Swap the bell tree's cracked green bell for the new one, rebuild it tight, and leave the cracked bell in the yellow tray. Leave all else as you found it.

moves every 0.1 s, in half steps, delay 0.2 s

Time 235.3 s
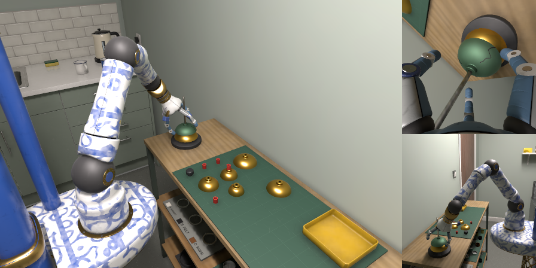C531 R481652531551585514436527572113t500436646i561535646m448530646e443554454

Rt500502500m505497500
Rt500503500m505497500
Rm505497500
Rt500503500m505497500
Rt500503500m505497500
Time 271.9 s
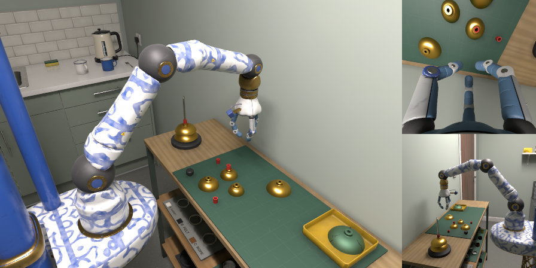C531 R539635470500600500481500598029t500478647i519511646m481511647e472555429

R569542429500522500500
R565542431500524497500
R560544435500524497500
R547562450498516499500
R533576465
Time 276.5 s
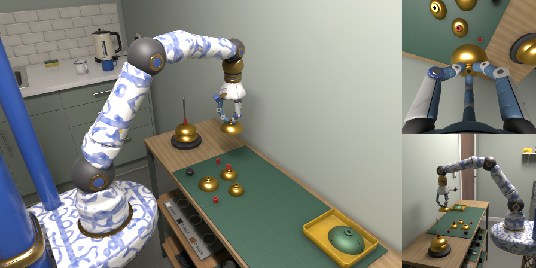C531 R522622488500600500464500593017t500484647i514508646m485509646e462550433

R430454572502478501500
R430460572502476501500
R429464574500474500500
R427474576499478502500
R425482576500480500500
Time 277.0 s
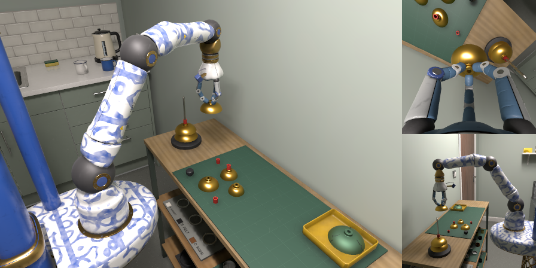C531 R504611506500600500446500584016t500484647i514508646m485509646e457551440

R423490578502482501500
R425496576502480501500
R438508564500482500500
R455518549500488500500
R475530524502494501500
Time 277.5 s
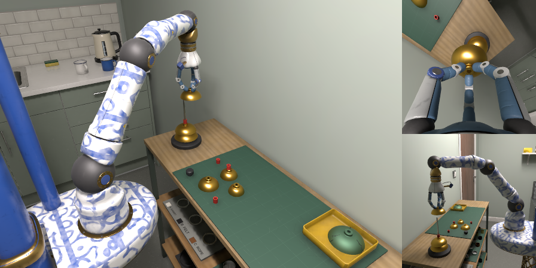C531 R484607526500600500431500573016t500484647i514508646m485509646e454557453

R491540509
R498530499
hold
hold
hold
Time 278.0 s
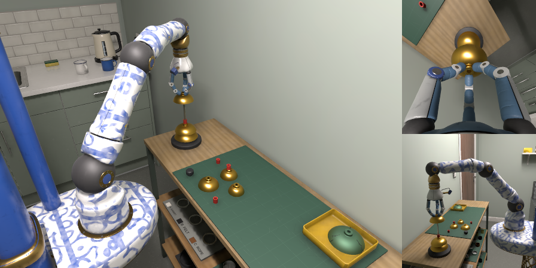C531 R480615531500600500428500570016t500484647i514508646m485509646e453558454

R503502500
R503506500
R500510500
R500510500
hold
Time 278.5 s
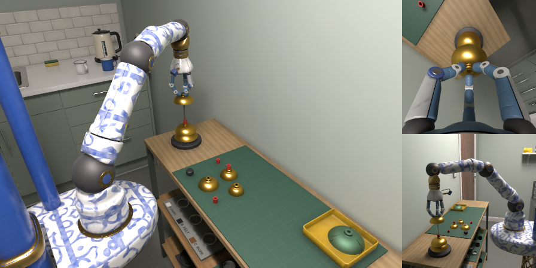C531 R480616530500600500428500570016t500484647i514508646m485509646e453558454

hold
hold
R498528499
R498558499
R500574500
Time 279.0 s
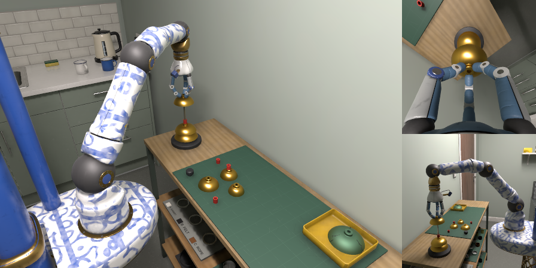C531 R480617531500600500428500570016t500484647i514508646m485509646e454558454

R500572500
R498570499
R500568497
R500550497m513491493
R498528499t500509496i491494495m510493495
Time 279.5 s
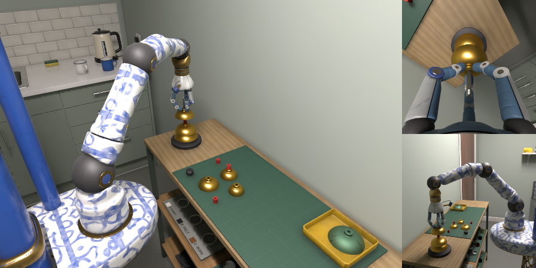C531 R480636531500600500428500570016t500484647i514508646m485509646e455560455

R498510499t500503499i497498499m504498499
Rt500499500i501500500m500501500
Rt500499500i501500500m499501500
Rt500498499i502501499m499501499
Rt500497500i503502500m498501500
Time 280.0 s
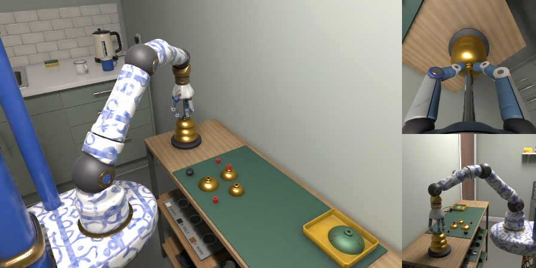C531 R480642530500600500428500570019t500483647i515509646m484509647e456560455

Rt500495500i504502500m497502500
hold
hold
Ri501501501
hold
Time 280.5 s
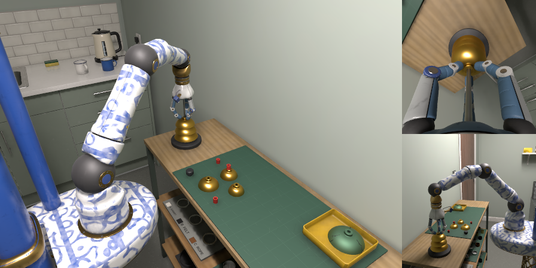C531 R480642530500600500428500570028t500478647i519511646m481511647e456560455

R500498500
R500494500
hold
hold
hold
R500458500
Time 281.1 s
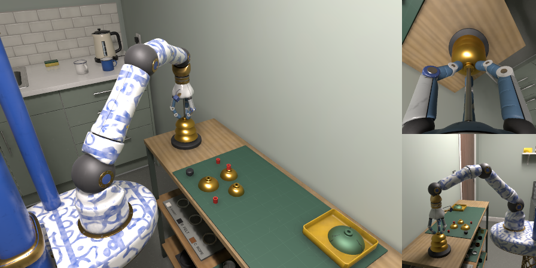C531 R480641530500600500428500570029t500478647i519511647m481511647e456560455

R500418500
R500396500
R501400498
R509408491
R519420477500504500500
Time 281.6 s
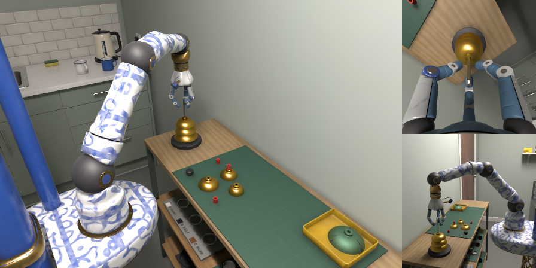C531 R480623530500600501428500570029t500478647i519511647m481511647e454557453

R541450448500510500500
R558482424497514500500
R567508412497516500500
R565524414500518500500t500501500i499499500m501499500
R561546420500518500500
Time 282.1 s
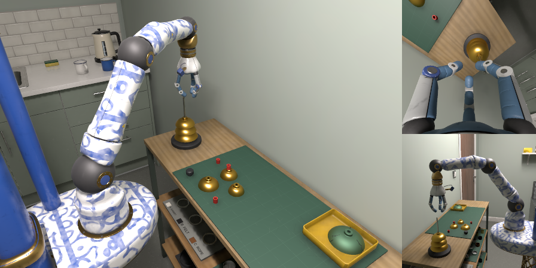C531 R489612518500600500434500575029t500478647i519512647m481511647e454553446

R552564429500520500500t500501500
R545582441498520499500
R539590447498518499500e509500491
R537594450500516500500
R535594452500516500500
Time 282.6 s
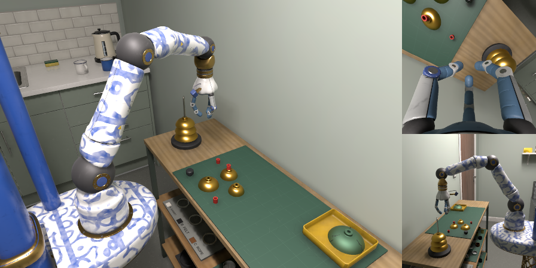C531 R504631499500600500449500586026t500479647i518511647m482511647e457549436

R534594453500518500500
R532596456500520500500
R523600465
R514598478
R507564490500502497500
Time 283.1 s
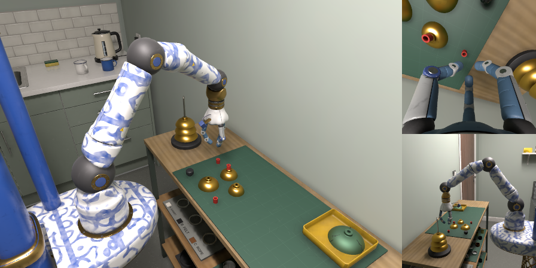C531 R512656488499600500462499592026t500479647i518511647m482511647e465553436

R502524497
hold
hold
R500510500
R498522499
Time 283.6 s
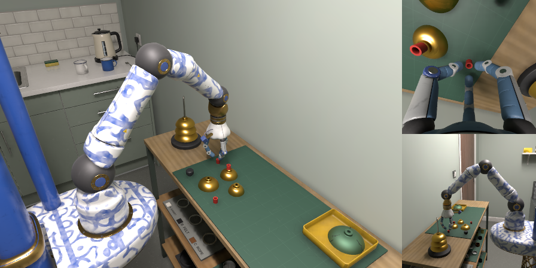C531 R513664486500600500463500593026t500479647i518511647m482511647e467556438

R498528499
R500526500
R500516500
hold
hold
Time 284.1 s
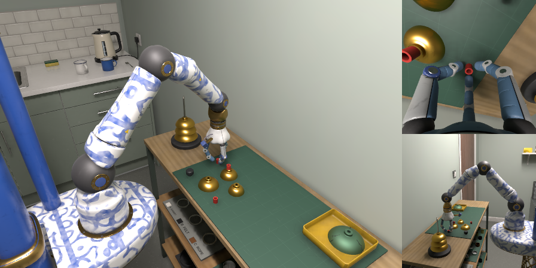C531 R513670486500600500463500593026t500479647i518511647m482511647e469558440

Rt500503500i497498500m503498500
Rt500505500i495497500m505497500
Rt500505500
Rt500505500i495497500m505497500
Rt500505500i495497500m505497500
Rt500505500i495497500m505497500
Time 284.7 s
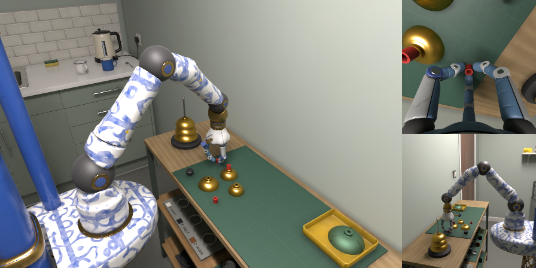C531 R513670486500600500463500593016t500484647i514508647m486508647e469558440

Rt500502499i496498498m504498498
Rt500505497i492495495m508496495
Rt500509495i488493492m512493492
Rt500509495
hold
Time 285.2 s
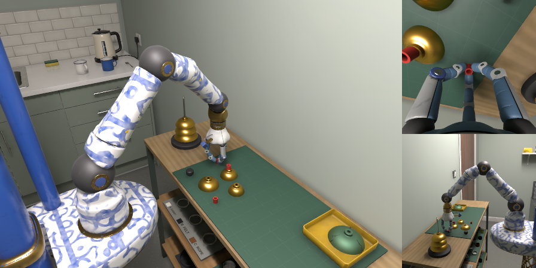C531 R513670486500600500463500593011t500486647i512507647m488507647e469558440

hold
R500454500
R499410502
R494388505500498500500
R488390516499494502500
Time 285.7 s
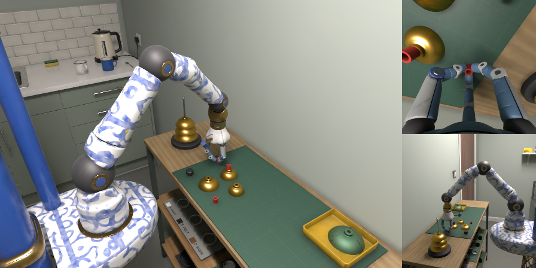C531 R513667486500600500463500593011t500486646i511506647m488506646e468557439

R479396532499490502500
R469402542499484502500
R462404549500482500500
R462406552500482500500
R461406553499482502500
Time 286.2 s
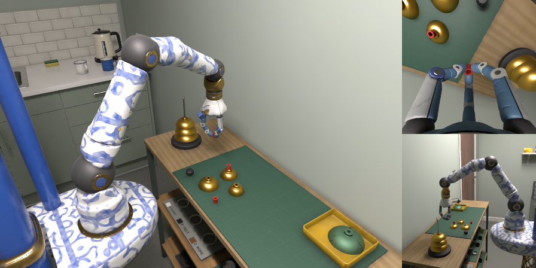C531 R508637493500600500455500589011t500486646i511506647m488506646e458549434

R459410557499480502500
R452422562500480500500
R445434571500480500500
R438456581499482502500
R435476589500482503500
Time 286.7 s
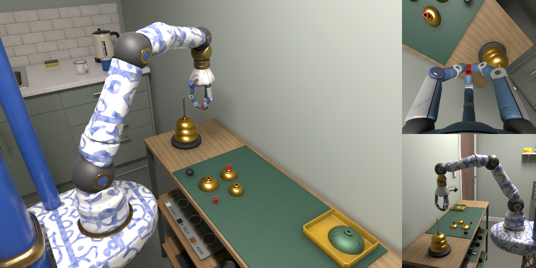C531 R497615507501600500441500580011t500486646i511506647m488506646e454549439

R436492587502482501500
R439500580500484500500
R457518555500490500500
R477534528
R494530508502498501500
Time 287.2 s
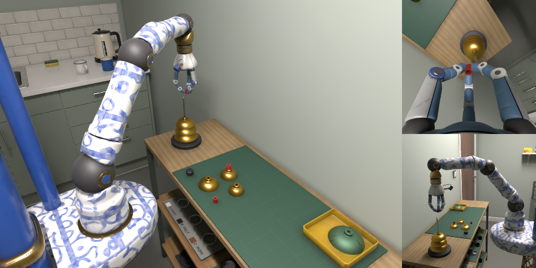C531 R481610529500600499429501571011t500486646i511506647m488506646e453558454

R498518503
R499510502
R500508500
hold
hold
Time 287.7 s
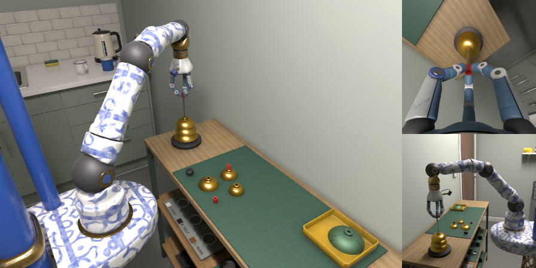C531 R479616531500600500428500570011t500486646i511506647m488506646e453558454

hold
R500528497
R498556499
R500570500i490493494m511494494
R498570499
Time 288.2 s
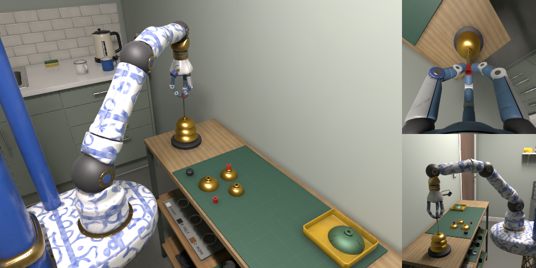C531 R479620531500600500428500570011t500486646i511506646m488506647e453558454

R500570497
R498566499
R498550499
R498528499t500507497i493495496m508496496
R498512499t500502499i498498499m503499499
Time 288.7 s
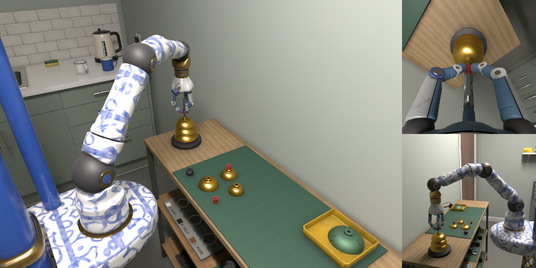C531 R479637531500600500428500570011t500486646i511506646m488506647e455559455

Rt500499500i501500500m499500500
Rt500499500i501501500m499501500
Rt500498500i502501500m499501500
Rt500498500i502501500m499501500
Rt500494500i506503500m495503500
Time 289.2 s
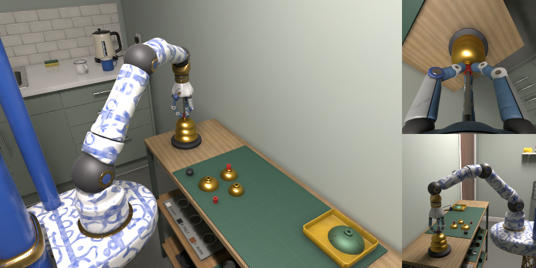C531 R479641531500600500428500570014t500484647i512507647m486507647e455560455

Rt500494500i506504500m495504500
Rt500496500
Ri503502500
hold
R500496500
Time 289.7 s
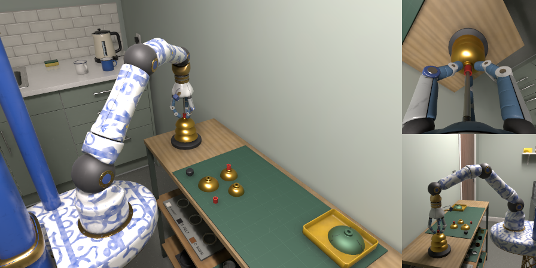C531 R479641531500600500428500570027t500478647i518510646m481511647e455560455

R500494500
R500494500
hold
hold
hold
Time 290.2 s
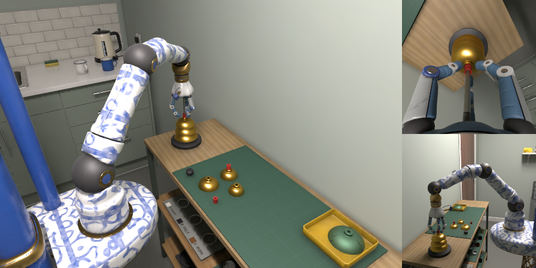C531 R479640531500600500428500570029t500478647i519511646m480511647e455560455

R501458498
R501418498
R500396500
R500400497
R507414480500504500500
R514432453500508500500
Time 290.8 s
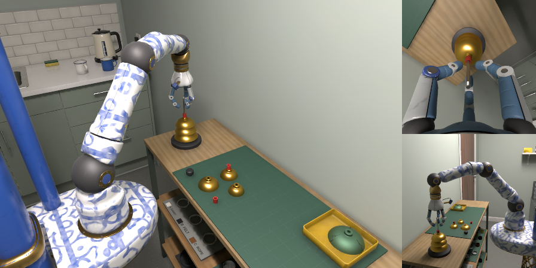C531 R479624531500600500428500570029t500478647i520511646m480511647e453557453

R524462423498514499500
R529488402498518499500
R532506392499520502500
R530518391499520502500
R530534395499522502500
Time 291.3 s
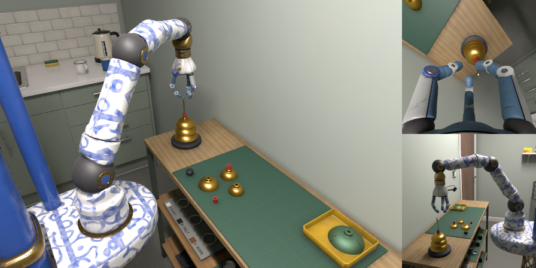C531 R484612517501600501435500576029t500478647i519511646m480511647e451549442

R529546402497524500500
R528556407497524500500
R527562408498522499500
R524566409500522500500
R523566411500522500500
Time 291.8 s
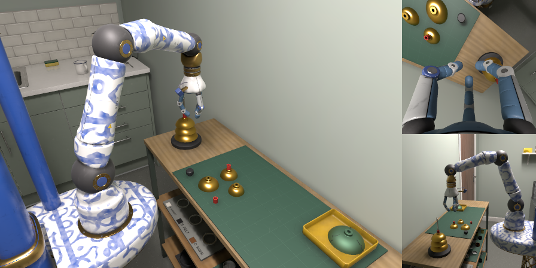C531 R492622490500600500451500587029t500478647i519511646m480511647e445541426

R525566412498522499500
R525566412498522499500
R524564413499522502500
R523568418500522500500
R519582437498516499500
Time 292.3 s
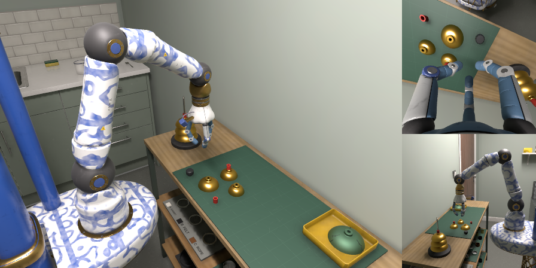C531 R499641465500600501472499596029t500478647i520511646m480511647e445540419

R511588458
R505560479498502499500
hold
hold
hold
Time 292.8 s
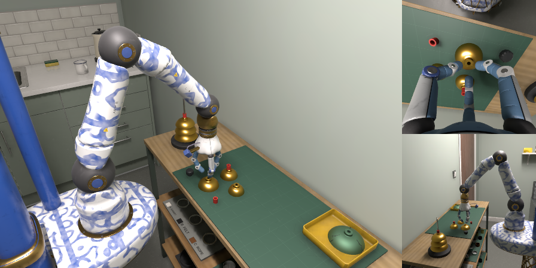C531 R503659453500600500481500598029t500478647i520511646m480511647e452542420

R499520502
R499538502
R499538502
R500526500
hold
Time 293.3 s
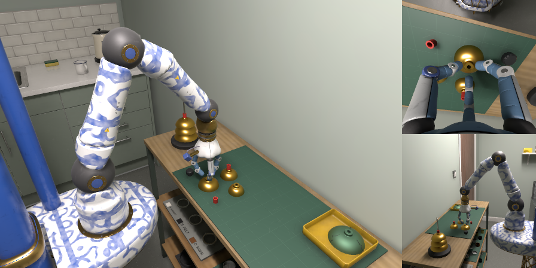C531 R502664453500600500481500598029t500478647i520511646m480511647e455544422

R500504500
hold
hold
R500500500t500505500
R500498500
Rt500505500
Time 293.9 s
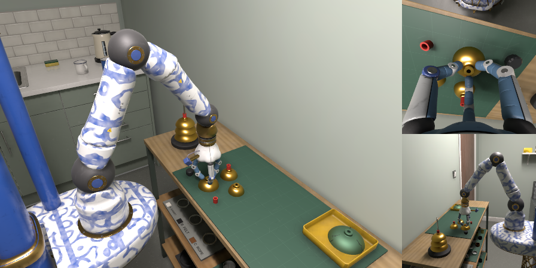C531 R502666453501600500481500598029t500478647i520511646m480511647e456544422

Rt500502499i497499499m504498499
Rt500506497i491495497m510494496
R500500500t500507496i491495496m510494495
Rt500507497i492495496m509495496
Rt500507497i492495496m509495496
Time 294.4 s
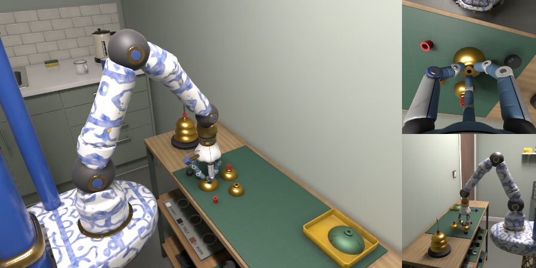C531 R502666453500600500481500598018t500484646i515509645m485509645e456544423

Rt500508497i491495496m510494495
Rt500509496i490495495
R500498500i489494495m511493494
R500494500
R500484500
R499450502
R498416506
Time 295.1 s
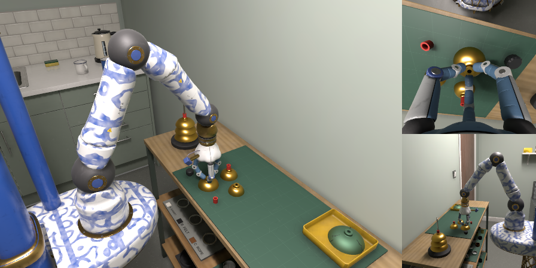C531 R502666453500600500481500598017t500485646i515509645m485509645e456544422

R494402525500494500500
R487408548499488502500
R483420567499482502500
R478428578500480500500
R477430582502480501500
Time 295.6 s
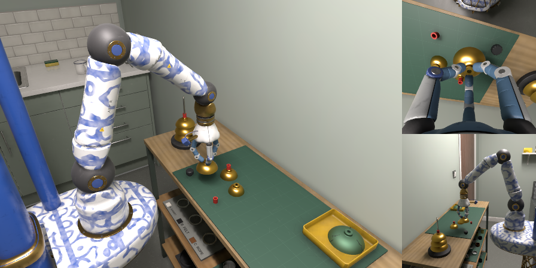C531 R501647458501600500477500597017t500484646i515508645m485509645e445540418

R477430582502480501500
R478432581500480500500
R478432581500480500500
R477432582502480501500
R477434582502480501500
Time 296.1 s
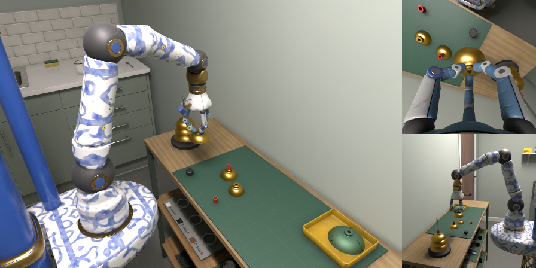C531 R494626480501600500458501591017t500484646i515508645m485509645e443540423

R476438587500478500500
R477446589500478500500
R475460596502478501500
R472472599502480501500
R470484605500482500500
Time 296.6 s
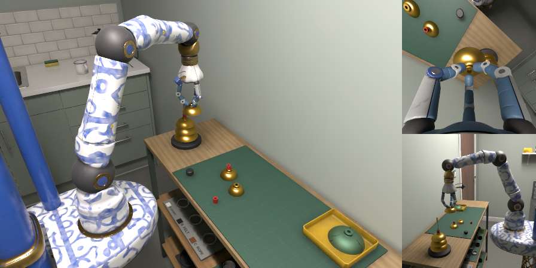C531 R488610503500600500442501581017t500484646i515508645m485509645e449545434

R470496602500482500500
R475508588502484501500
R480516567503488500500
R490530537503492500500m510492494
R495540514
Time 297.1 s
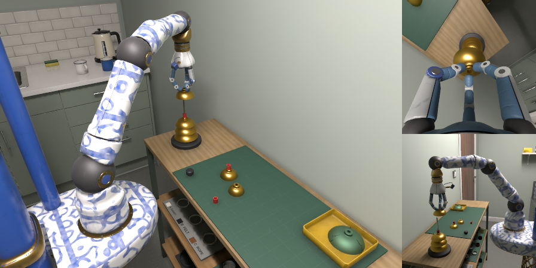C531 R481608526500600499430500572017t500484646i515508645m485509645e453555451

R500530500
R501512498
hold
hold
R500502500
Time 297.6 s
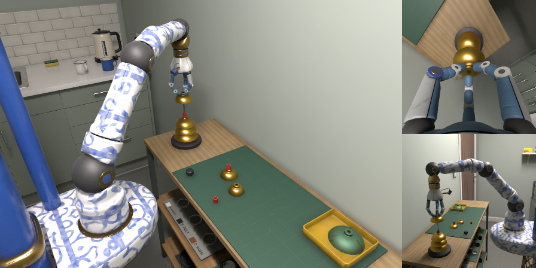C531 R480615530500600500428500569017t500484646i514508645m485508645e454558454

R498506499
R498510499
R501508498
R501506498
hold
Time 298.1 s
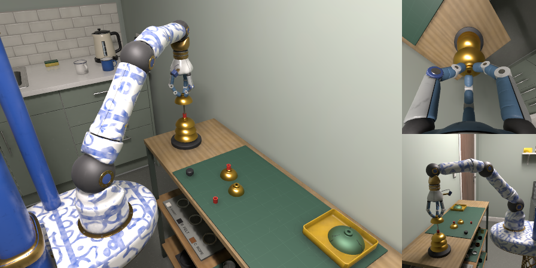C531 R480617530500600500428500569017t500484646i514508645m485508645e454558454

Rm511494495
hold
R500504500
R500530500
R500560500
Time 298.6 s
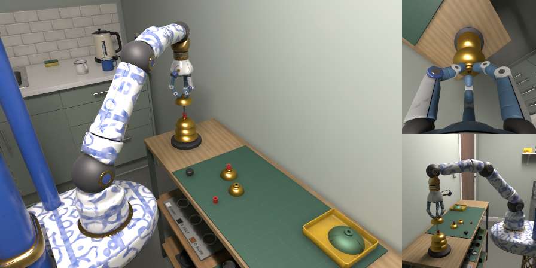C531 R480617530500600500428500569017t500484646i514509645m485508646e454558453

R498578499
R498576499
R498554499
R498530499t500506497i492495496m508495496
R498512499t500502499i497498499m503498499
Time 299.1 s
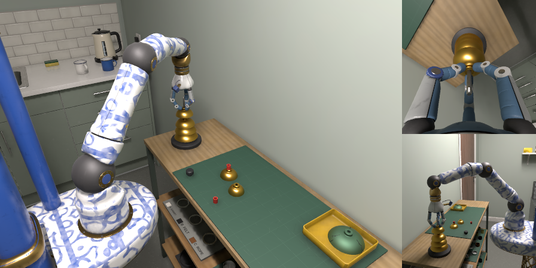C531 R480633530500600500428500569017t500484646i514508645m485508646e455559454

Rt500499500i501500500m499500500
Rt500499500i501501500m499501500
Rt500499500i502501500m499501500
Rt500498500i502501500m499501500
hold
Ri500500499
Ri499500500
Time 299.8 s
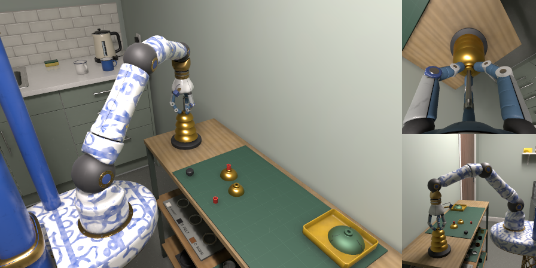C531 R480636530500600500428500569023t500481646i517510645m482510646e455559454

R500496500t500498500i501501501m499501500
R500494500i502501501
R500494500t500498500i502501501
hold
Rt500499501
Ri501500500m499501500
R500494500
